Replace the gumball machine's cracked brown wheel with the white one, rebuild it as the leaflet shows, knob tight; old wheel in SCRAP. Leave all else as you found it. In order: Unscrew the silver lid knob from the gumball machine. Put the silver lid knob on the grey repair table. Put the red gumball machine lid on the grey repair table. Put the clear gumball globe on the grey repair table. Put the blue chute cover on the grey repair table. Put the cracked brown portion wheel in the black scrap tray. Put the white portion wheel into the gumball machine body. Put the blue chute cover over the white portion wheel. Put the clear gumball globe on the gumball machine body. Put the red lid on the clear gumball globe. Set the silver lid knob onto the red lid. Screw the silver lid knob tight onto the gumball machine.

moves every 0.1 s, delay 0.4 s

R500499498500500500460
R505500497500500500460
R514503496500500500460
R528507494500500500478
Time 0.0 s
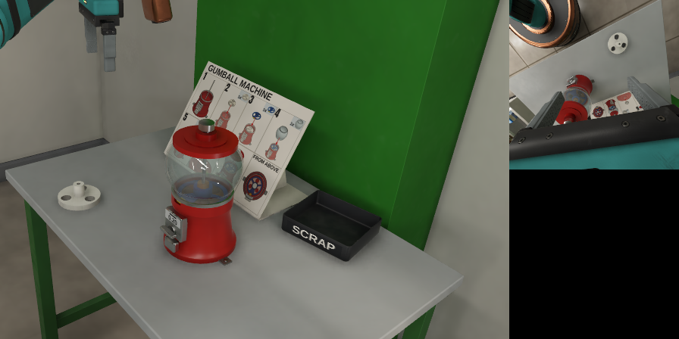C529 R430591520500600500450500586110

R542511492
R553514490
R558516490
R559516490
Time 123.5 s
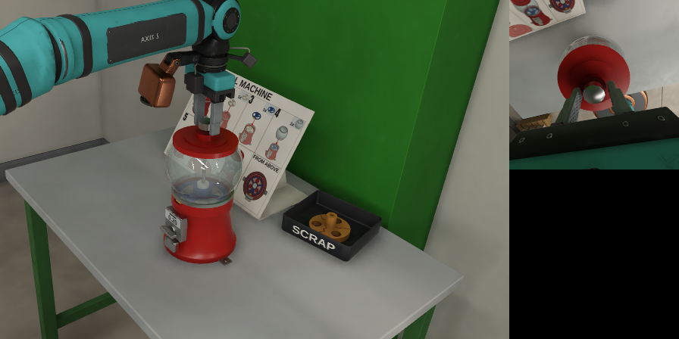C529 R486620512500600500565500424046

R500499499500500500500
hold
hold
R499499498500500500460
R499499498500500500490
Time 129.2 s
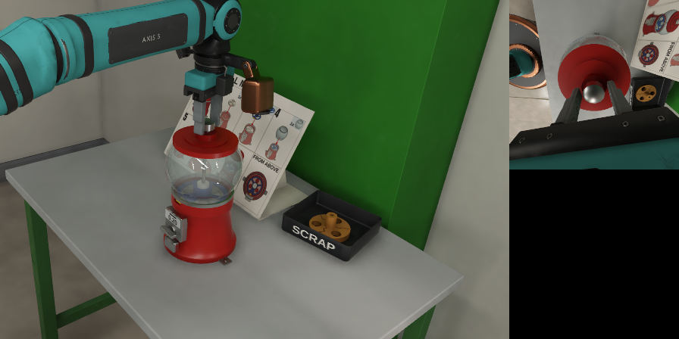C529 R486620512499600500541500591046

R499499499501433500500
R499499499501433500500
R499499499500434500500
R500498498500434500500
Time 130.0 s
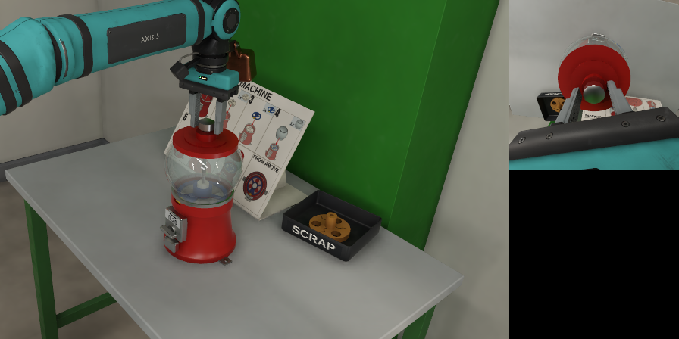C529 R485620512500600500406500535046

R499498499500433500500
R500499499499433500500
R500499499500433500500
R500499499500433500500
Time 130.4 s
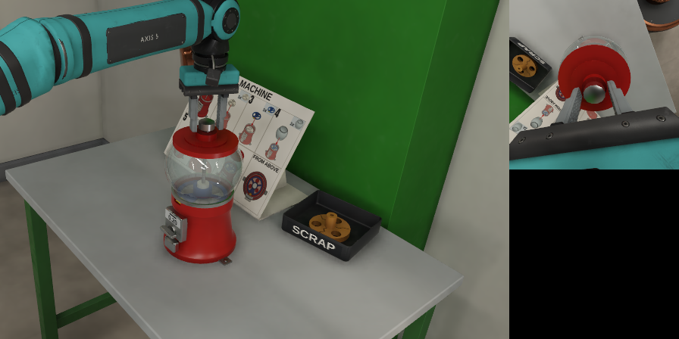C529 R485620512500600501411501455046

R499498499500433500500
R499498499499433500500
R499499499499437500500
R500499499499456500500
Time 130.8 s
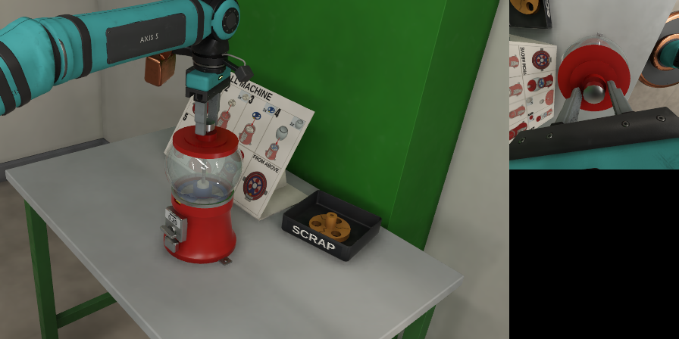C529 R486620512500600500472501404046

R500499499500478500500
hold
R499499498500499500460
R499499498500500500460
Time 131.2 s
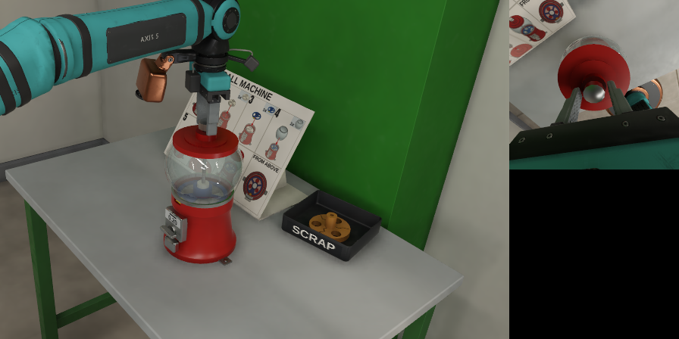C529 R485620512500600500551500414046

R500499498500500500466
hold
R500499498500504500500
R500499498500523500500
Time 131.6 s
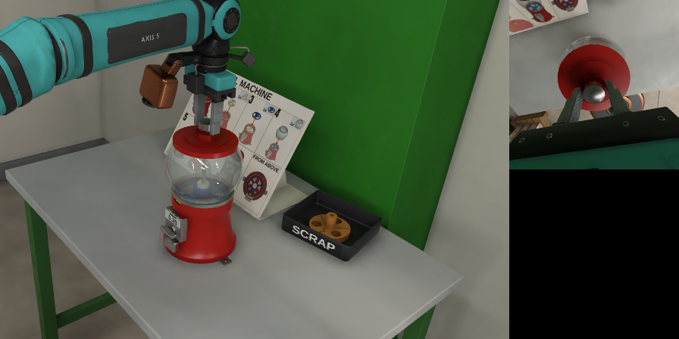C529 R485620512500600500567500426034

R500499498500545500500
R499499498500561500500
R499499498500567500500
R499499498500568500500
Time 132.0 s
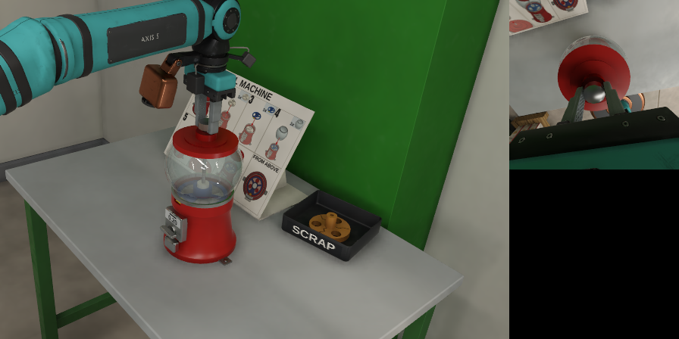C529 R485620512500600500565500424033

R500499498500568500500
R500499498500568500500
R500499498500568500500
R500499499500568500500
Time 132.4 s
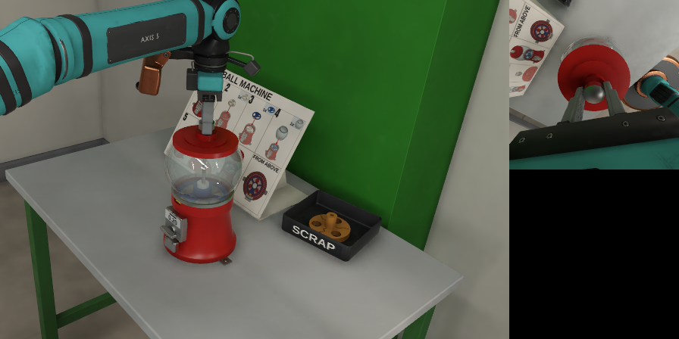C529 R485620512500600500500500400033

R500499499500568500500
R500499499500568500500
R500499499500567500500
R500499499500567500500
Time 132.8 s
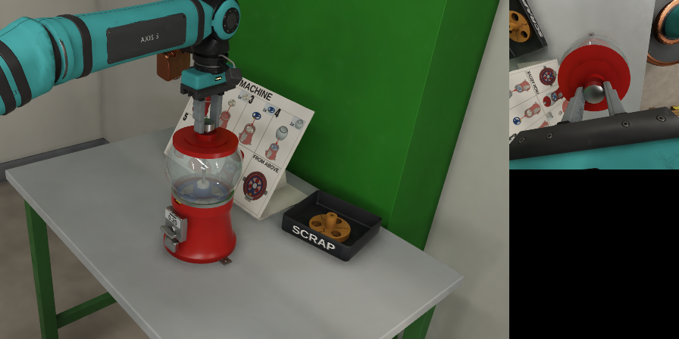C529 R485620512500600500426500432033

R500498499500567500500
R500498499500567500500
R500498499500567500500
R500498499500567500500
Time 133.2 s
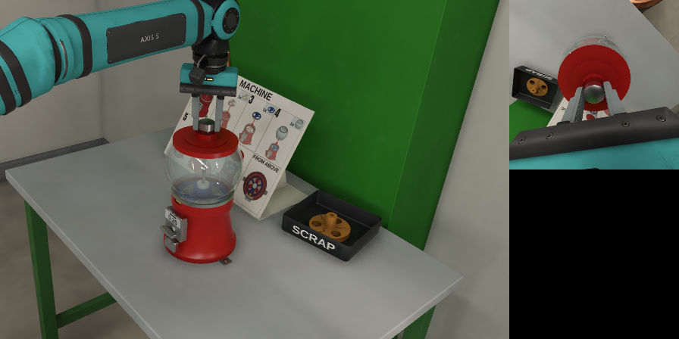C529 R485620512500600500400500508033

R500498499500567500500
R500498499500567500500
R500498499500567500500
R500498499500567500500
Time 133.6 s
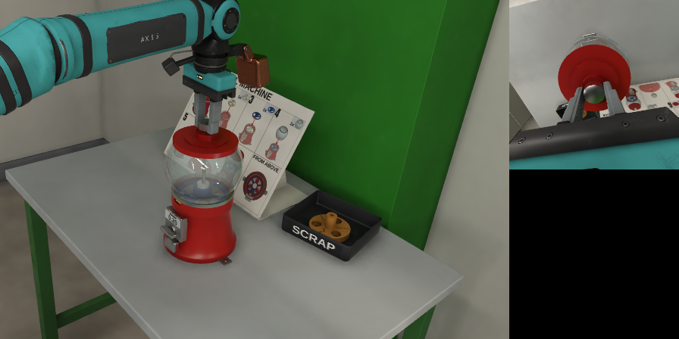C529 R485620512500600500438500579033

R500498498500567500500
R500498498500567500500
R500498498500567500500
R500498498500567500500
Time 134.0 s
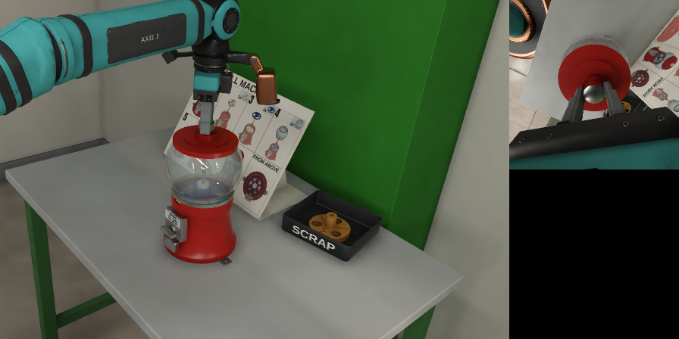C529 R485620512500600500516500599033

R500498498500567500500
R500498498500567500500
R500498498500563500500
R500498498500544500500
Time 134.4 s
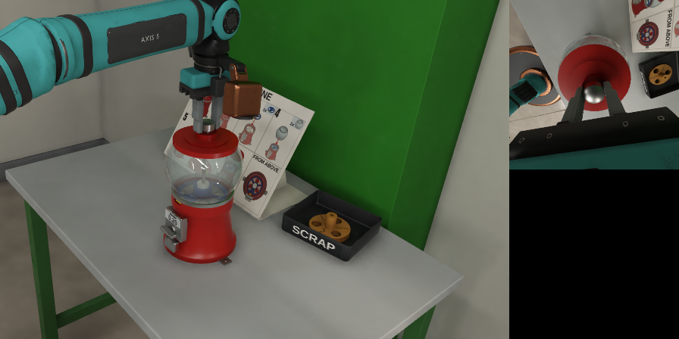C529 R485620512500600500583500556033

R500498498500523500500
hold
hold
hold
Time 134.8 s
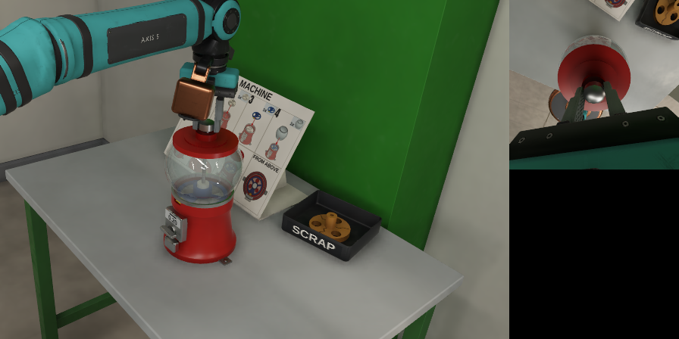C529 R485620513500600500598500480033

R500498498500499500513
hold
hold
hold
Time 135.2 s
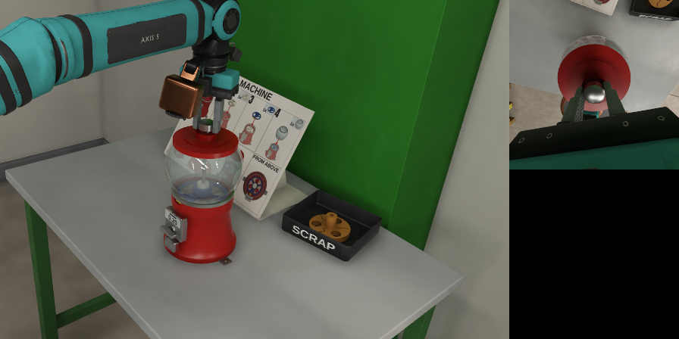C529 R485620513500600500595500468033

R499499499500497500500
R499499499500479500500
R499499499500459500500
R499498499500445500500
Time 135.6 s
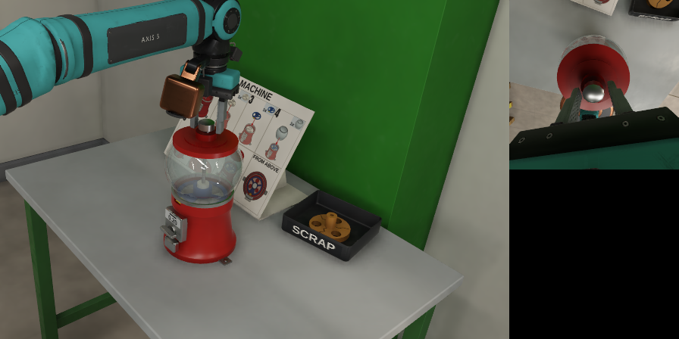C529 R486620512500600500595500469046

R500498499500440500500
R500499499501439499500
R500499499501439499500
R499499499501439499500
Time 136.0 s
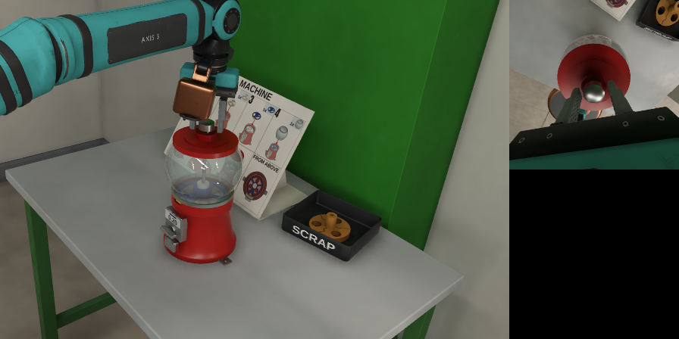C529 R485620512500600500600500499046

R499498499500439500500
R499499499500439500500
R499499499500440500500
R499499498500440499500
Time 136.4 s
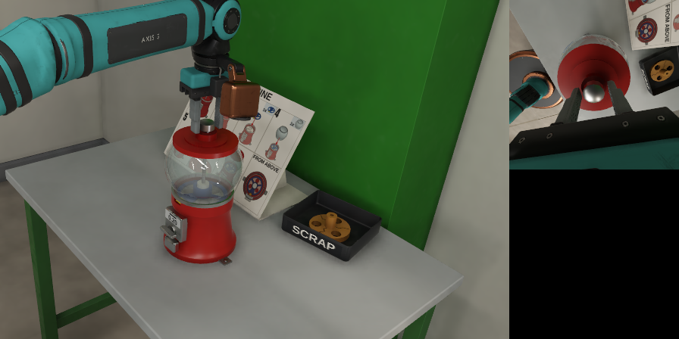C529 R486620512500600500575500567046

R499499498501439499500
R500499499501439500500
R500498499501442500500
R500498499500460500500
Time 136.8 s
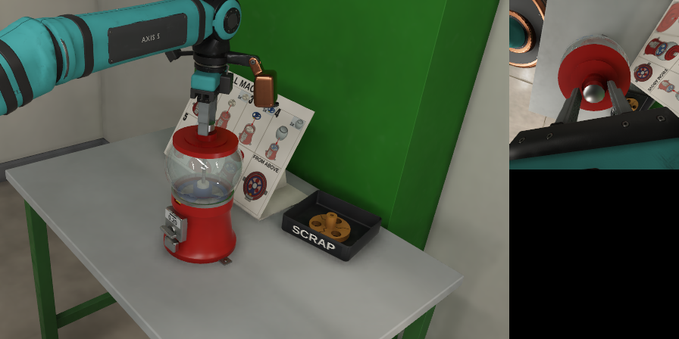C529 R485620512500600500509500600046

R499498498500480500500
R499499499
R500499499500500500460
R500499499500500500460
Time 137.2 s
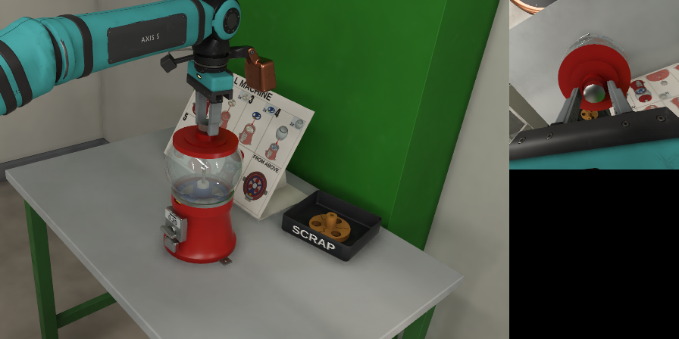C529 R486620512500600500441500581046

R500499499500500500460
R500499498501500500490
R500499498501504500490
R500499498500523500490
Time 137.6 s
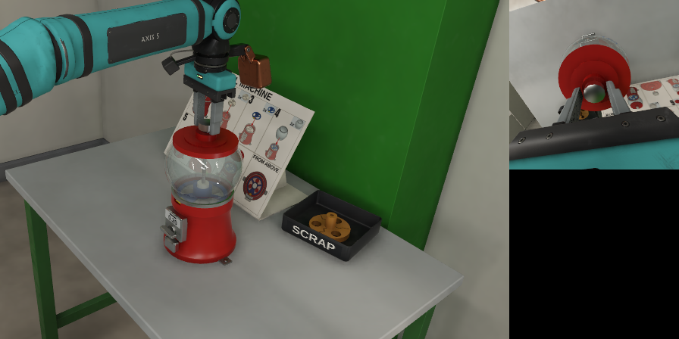C529 R485620512500600500433500574034

R499499498500545500500
R499499498500561500500
R499499498500566500500
R500499498500568500500
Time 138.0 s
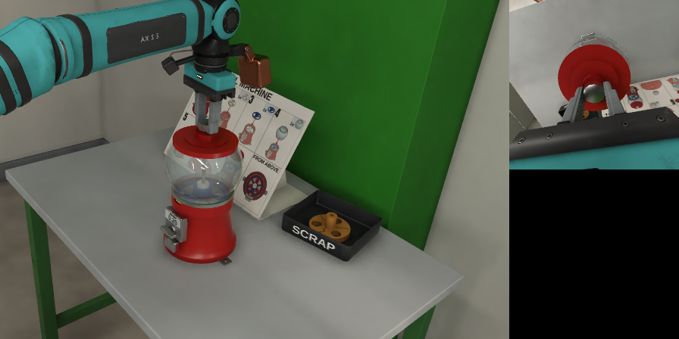C529 R485620512500600500435500576033

R500499498500568500500
R500499499500568500500
R500499499500567500500
R500499499500567500500
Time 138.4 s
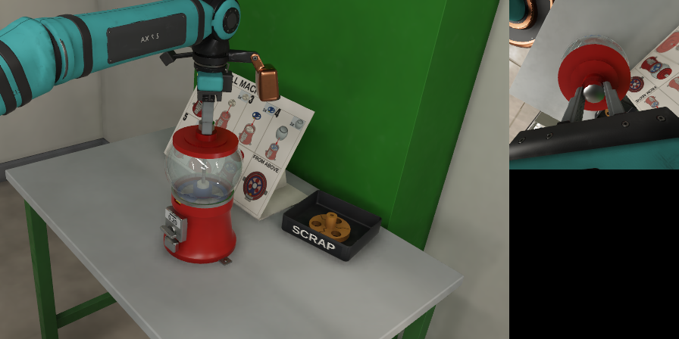C529 R485620512500600500500500600033

R500499499500563500500
R500499499500545500500
hold
R500498499500508500500
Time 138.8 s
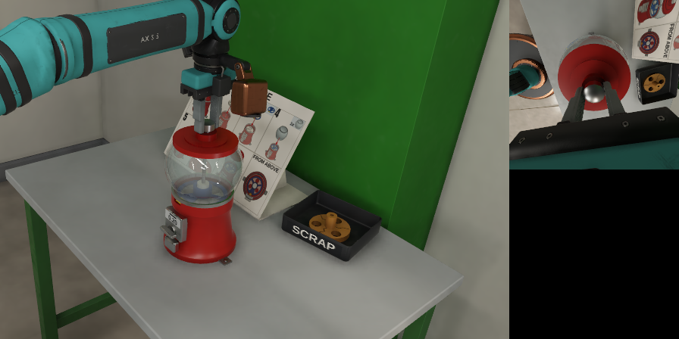C529 R485620512500600500574500567033

hold
hold
R500498499501501500527
hold
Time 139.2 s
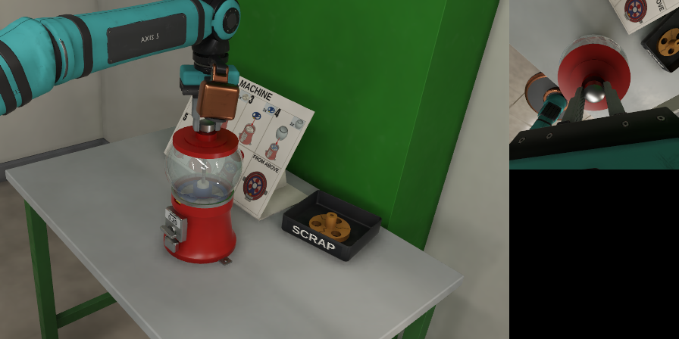C529 R485620512500600500597500526033

hold
R499499498
R499498498
R499490499
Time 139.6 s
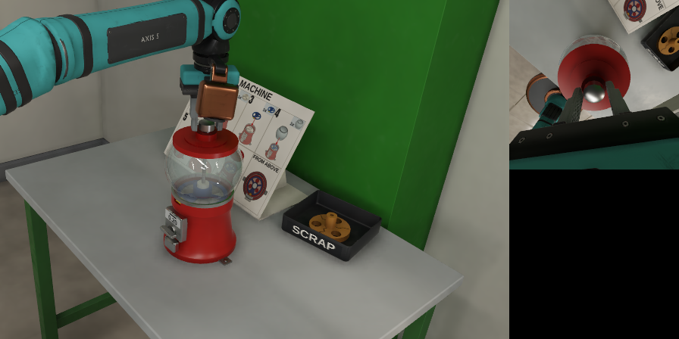C529 R486620512500600500597500524052

R499478499
R499463499
R499451499
R500446499
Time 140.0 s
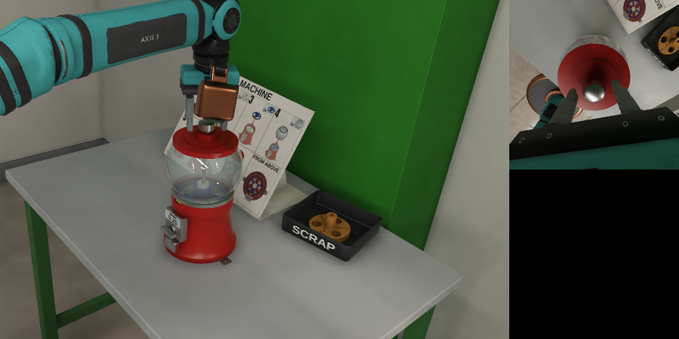C529 R486620512500600501597500524060

R500448499
R500459499
R499470498
R499483498
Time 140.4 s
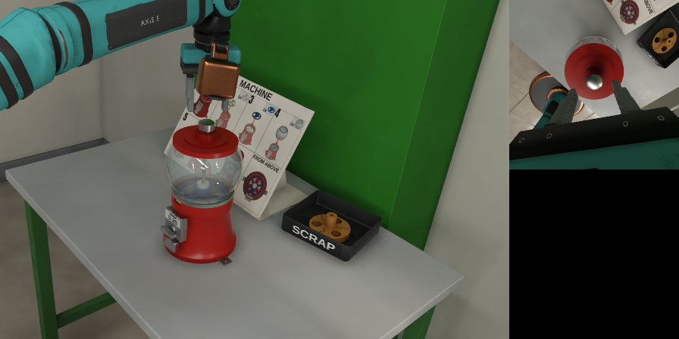C529 R485607512500600501597500524060

hold
hold
hold
R499510499
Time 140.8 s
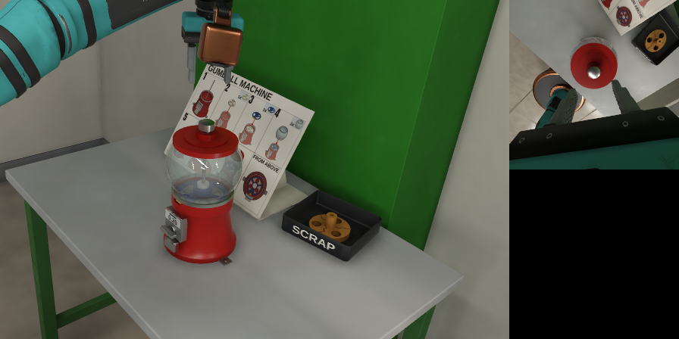C529 R485593512500600501597500524060

R499522499
R499539500
R500550499
R500552499
R499546498
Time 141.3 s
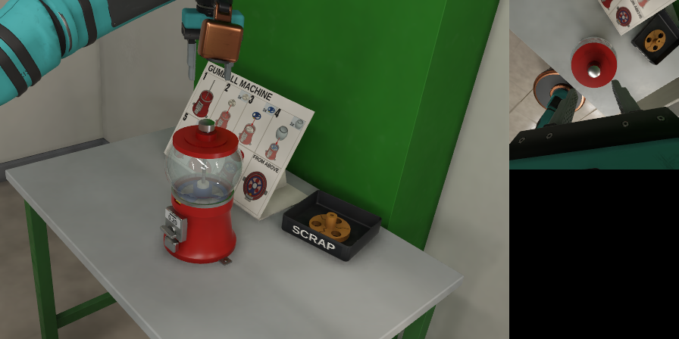C529 R485593512500600501597500524060

R499535499
R499525499
R500513499
hold
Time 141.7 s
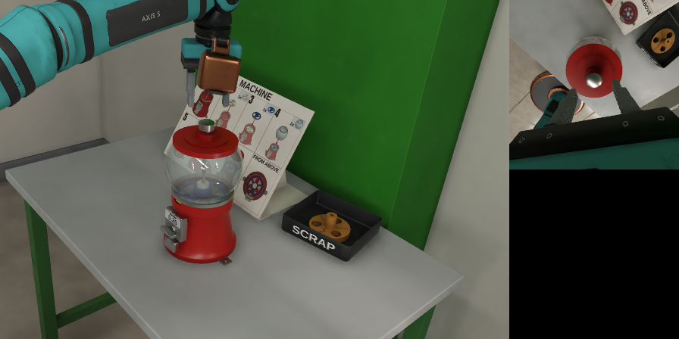C529 R486609513500600501597500524060

R499500499
R499499499499500500460
R499499499499500500460
R500499499500500500460
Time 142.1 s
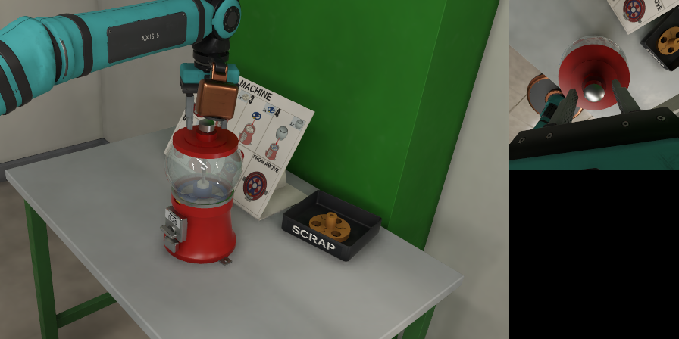C529 R485620513500600501597500524060

R500499499500500500464
R500499499500503500500
R500499499500515500500
R500499499500528500500
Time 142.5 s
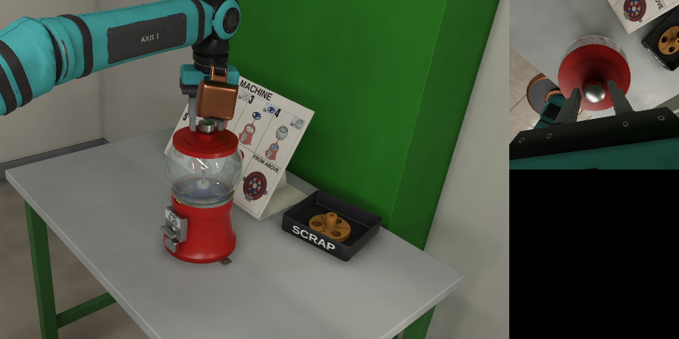C529 R485620513500600500597500524048

R500499499500526500500
R500499499500516500500
hold
hold
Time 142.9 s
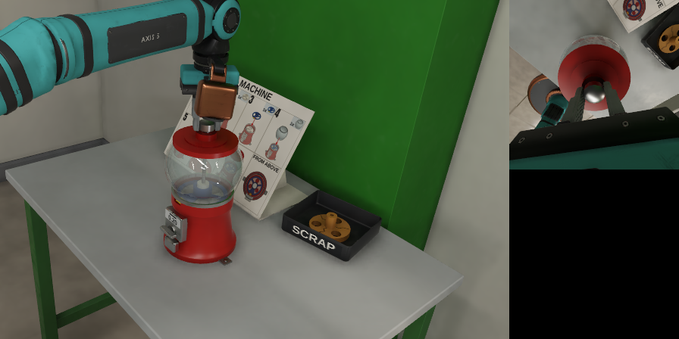C529 R485620513500600500598500520033

hold
R500499499501502500527
hold
hold
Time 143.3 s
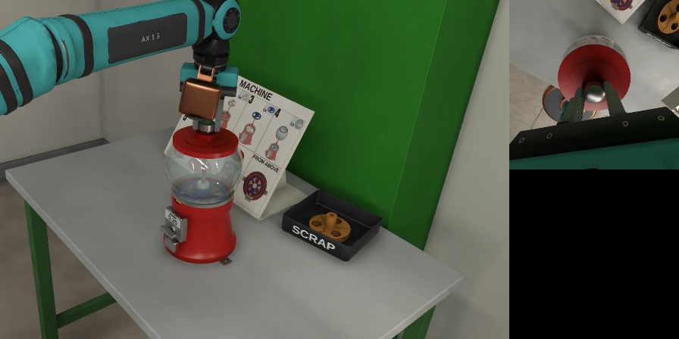C529 R485620513500600500600500498034

R499498498
R499493498
R499484498
R499471499
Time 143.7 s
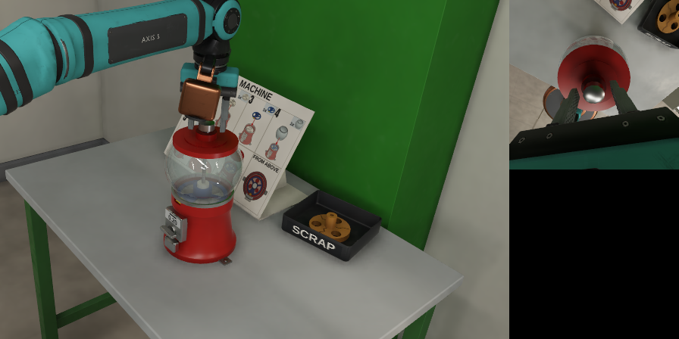C529 R486620513500600500600500497061

R499456499
R499447499
R500445499
R500453499
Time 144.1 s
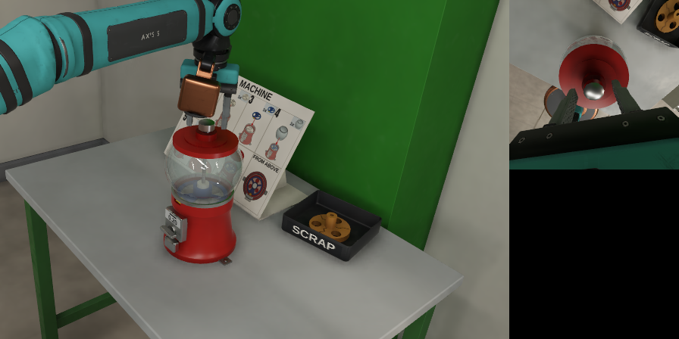C529 R486617512500600500600500496060

R499464499
R499478499
R499489498
hold
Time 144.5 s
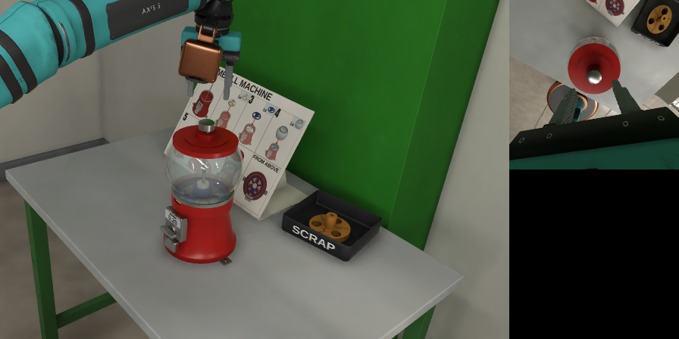C529 R486600513500600500600500496060

hold
hold
hold
hold
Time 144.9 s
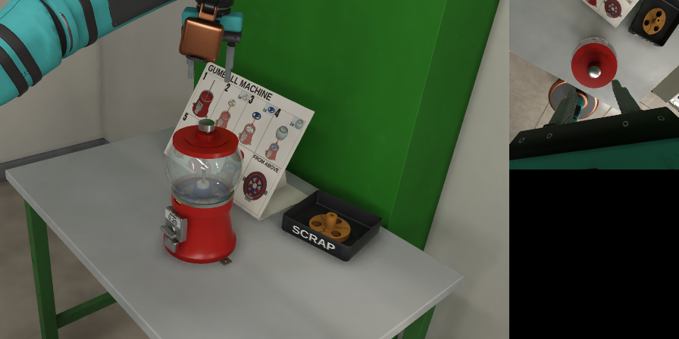C529 R485593513500600500600500496060

hold
hold
hold
hold
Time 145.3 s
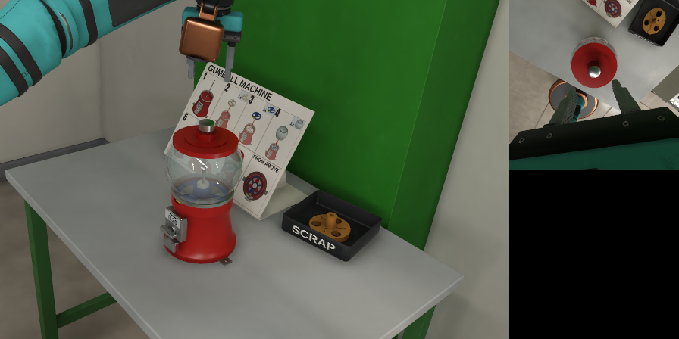C529 R485593512500600500600500496060

hold
hold
hold
hold
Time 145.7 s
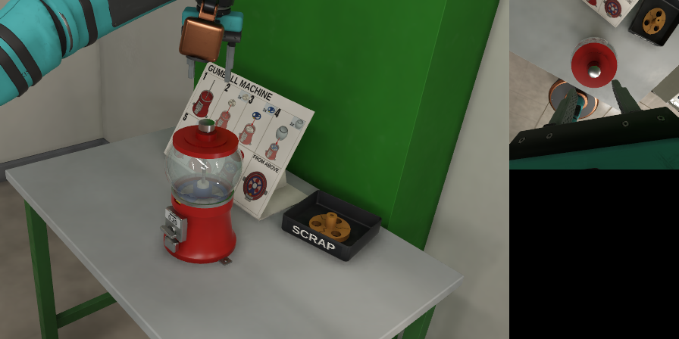C529 R485593512500600500600500496060

done
